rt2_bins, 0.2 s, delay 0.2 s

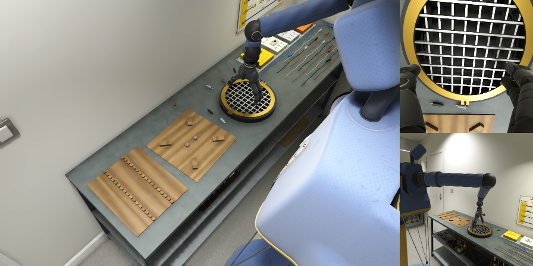R 619 -481 85, 1 1 -100, -100 3 -1, 152, tips 0 -97 173, 15 80 178, -15 81 178. Camera 45 555 1233, 40 -47 -79, -76 -65 0

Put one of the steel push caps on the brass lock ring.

0 133 163 129 128 128 128 14 128 128 128 128 122 128 128 121 128
